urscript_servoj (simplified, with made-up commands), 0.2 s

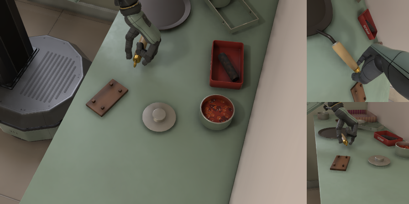R joints 13 27 97 -11 -93 -33, 663 -188 51, -17 -44 -88, 97 10 -24, 19, tips 20 30 149, 20 84 150, 8 52 89, -13 48 79. Torso joints 625. Camera 1010 -949 1122, -19 49 -85, 93 36 0
servoj([0.2246, 0.4655, 1.6941, -0.1894, -1.6293, -0.5840])
rq_move(212)
set_thumb([0.020, 0.030, 0.149])
set_index([0.020, 0.084, 0.150])
set_middle([0.008, 0.052, 0.089])
set_ring([-0.013, 0.048, 0.079])
set_torso([0.625])

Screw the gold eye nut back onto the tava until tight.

servoj([0.2680, 0.3109, 1.8583, -0.0949, -1.3969, -0.5373])
set_middle([0.008, 0.053, 0.089])
